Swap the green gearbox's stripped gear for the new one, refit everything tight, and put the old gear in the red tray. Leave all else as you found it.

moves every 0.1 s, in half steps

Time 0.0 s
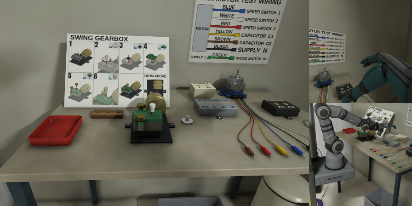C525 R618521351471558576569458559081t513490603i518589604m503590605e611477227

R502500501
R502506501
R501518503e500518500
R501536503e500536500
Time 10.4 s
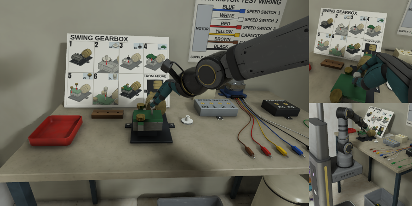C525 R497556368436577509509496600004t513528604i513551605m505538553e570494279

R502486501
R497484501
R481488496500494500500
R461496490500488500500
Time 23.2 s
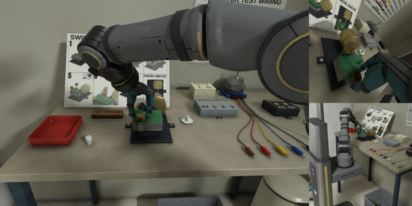C525 R489562358500600501579500561017t513518604i513560606m505537562e537509299

Rt500505500i500493499
Ri500494500
Rt499500500i500496500
Rt500502499i501498499
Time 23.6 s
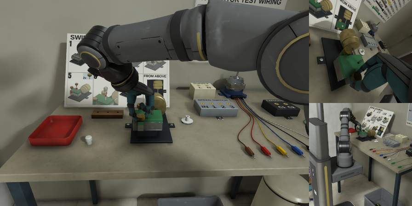C525 R489562358500600501579499561013t513521605i512555606m505537562e537509299

Rt500508498i501494498m500500499
Rt501514497i502489497m500500497
Rt501514497i502488497
R502498501499496502500m500500497
R503500502499456502500t501513497i502488496m500500497
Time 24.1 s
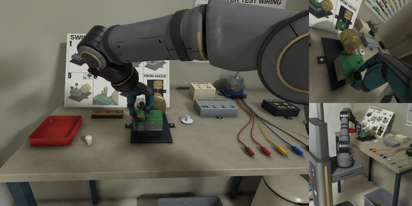C525 R489563358500600500579500561011t513522604i514554605m505537559e537509299

R503500502499410502500
R503498502500374500500t500509498i500492498m500500497
R502498501500362500500t500511497i500491497
R503498499500358500500t500513497i501490497m500500498
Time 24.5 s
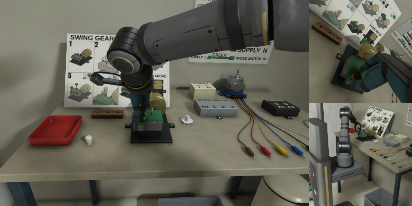C525 R488563358500600499516501599011t514522604i513554605m505537556e551500293

R503500499500358500500t500514496i502488496m500500498
R503500499502370501500m500500498
R504498501502386501500t499512497
R503498502501398503500m500501498
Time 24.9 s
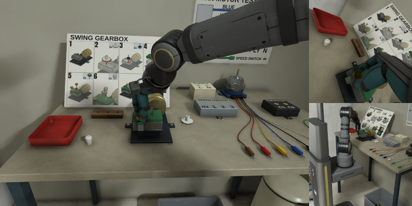C525 R488563358501600499442501581010t515524604i513555605m505537554e563496289

R503498502501402503500
R502498504501402503500
R502498504501398503500
R502498504499384502500
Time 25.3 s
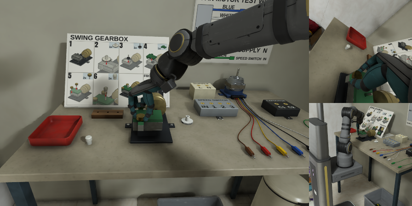C525 R489563358501600500406501533010t515524604i513555605m505538552e564496293

R501498503499370502500
R502498501498360503500
R502498501498358503500t498511497i502486496
R503498502498356503500
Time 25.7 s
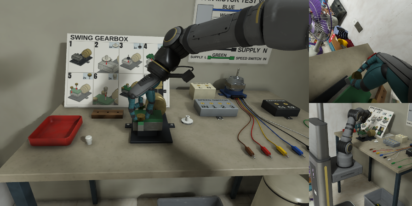C525 R488562358501600501412501452011t515523604i513555605m505538552e558503309

R503498502497368501500
R503500502497410501500
R503500502
hold
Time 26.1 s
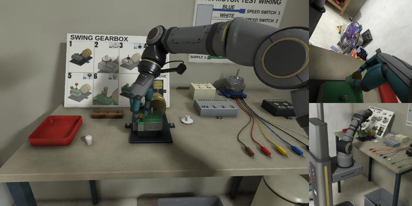C525 R489562358500600500446500416011t514523604i513555605m505538552e550515322

hold
R503498502500502500500
R503498502500516500500t499505499i501494499
R502498501500536500500t500499500i500501500
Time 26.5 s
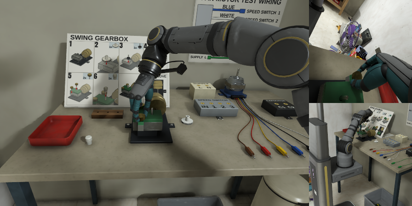C525 R489562358500600500442500418011t514523604i513556606m505538552e551514321

R501498503500574500500
R501498503500606500500t501498500i500501500
R503498502500628500500t500498500i500502500
R504498501500634500500t500497500i500503500
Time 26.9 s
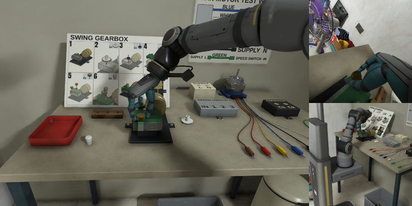C525 R488563358501600500405501469015t514520605i513558606m505538552e558504310

R504500501500636500500t500498500
R504500501502634501500m500499503
R503498499502624501500t500499500m500498506
R500496500502610501500t499500500m500499507
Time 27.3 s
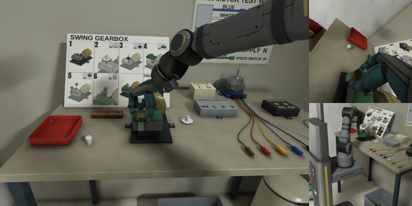C525 R489563358501600499411501546016t514519605i513560606m505536556e564496294

R500496500502600501500m500499506
R500498500502596501500t499500500m500500504
R499496502502598501500
R499498502502604501500m500501502
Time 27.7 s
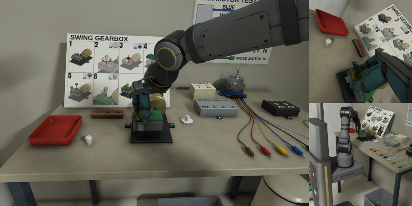C525 R489563358500600498446502584016t513519605i513560606m505536561e564495289

R499498504503618499500
R499496504504628498500
R501496506504636498500e409534529
R501498503504638498500
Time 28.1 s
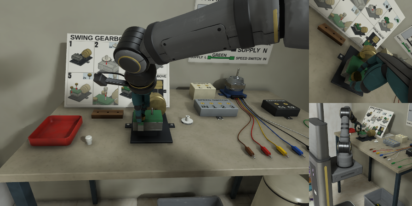C525 R489562358499600499528501596017t513519605i513560606m505537562e553499293

R502498501502638497500
R501500498501616498500
R502500497499572497500i499500500
hold
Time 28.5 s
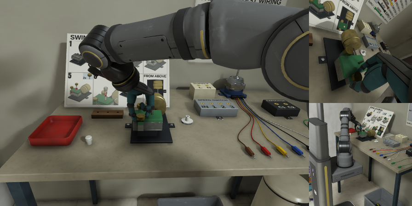C525 R489563358499600500577501563017t513519605i513560606m505537562e538508299

hold
hold
hold
Rt500505500i500494500
hold
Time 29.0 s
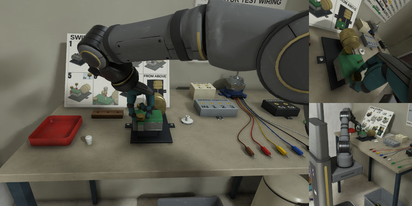C525 R489562358500600500580500561016t513519605i512559606m505537562e537509300

Rt500505500i500494500
Rt500499500i501493500
Rt500504499i501494499
Rt501510498i502490497m500500498
Rt501516496i502487495m500500497
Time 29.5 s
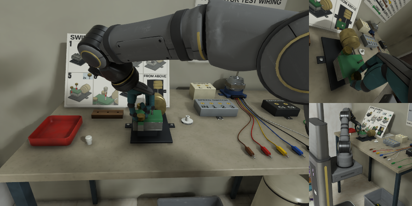C525 R489562358500600500579500561011t513522605i513554606m505537561e537509300

Ri502487495
R501498503502478501500t501516495i502485495m500500497
R502498504502432501500t501515496m500500497
R502498504500390500500
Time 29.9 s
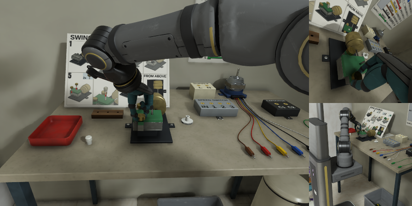C525 R489563358500600500563500578010t512522605i513554605m505537558e540506298

R503498502500366500500
R502498501500360500500t502515496m500500497
R501498498499358502500
R501498498499366502500
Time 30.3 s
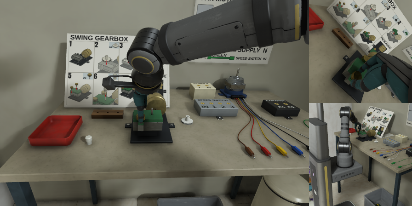C525 R489563358501600499482501598010t514523605i513554606m506537555e557497291

R503498499501380503500m500500498
R502500501501392503500
R502498501502400501500
R502498501501402503500
